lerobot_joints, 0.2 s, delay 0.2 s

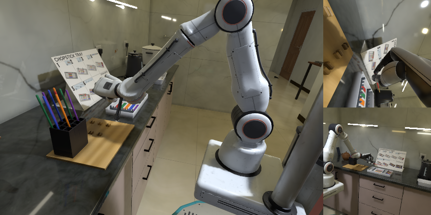R joints -9 17 123 -138 51 85, 713 -66 939, 37 -69 -62, 92 19 34, 0, tips 21 54 177, 23 77 178, 9 64 89, -14 61 80, -31 60 72. Torso joints 440. Base. Camera 162 647 1309, 31 -86 -42, -92 -37 9
{"j1.pos": -9.3, "j2.pos": 16.9, "j3.pos": 122.5, "j4.pos": -138.3, "j5.pos": 51.3, "j6.pos": 84.7, "grip.pos": 0, "thumb_x.pos": 21.3, "thumb_y.pos": 54.2, "thumb_z.pos": 176.5, "index_x.pos": 23.0, "index_y.pos": 77.3, "index_z.pos": 178.2, "middle_x.pos": 9.2, "middle_y.pos": 63.7, "middle_z.pos": 89.4, "ring_x.pos": -14.0, "ring_y.pos": 61.0, "ring_z.pos": 79.9, "little_x.pos": -31.3, "little_y.pos": 59.7, "little_z.pos": 72.3, "t1.pos": 440.0, "forward.pos": 0.0, "left.pos": 0.0, "turn_left.pos": 0.0}

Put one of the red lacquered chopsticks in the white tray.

{"j1.pos": -7.5, "j2.pos": 18.0, "j3.pos": 123.1, "j4.pos": -140.8, "j5.pos": 47.6, "j6.pos": 92.2, "grip.pos": 0, "thumb_x.pos": 21.5, "thumb_y.pos": 60.9, "thumb_z.pos": 174.7, "index_x.pos": 23.9, "index_y.pos": 70.6, "index_z.pos": 176.1, "middle_x.pos": 9.2, "middle_y.pos": 63.6, "middle_z.pos": 89.1, "ring_x.pos": -14.1, "ring_y.pos": 61.3, "ring_z.pos": 79.8, "little_x.pos": -30.8, "little_y.pos": 59.7, "little_z.pos": 72.2, "t1.pos": 440.0, "forward.pos": 0.2, "left.pos": 0.0, "turn_left.pos": 0.0}
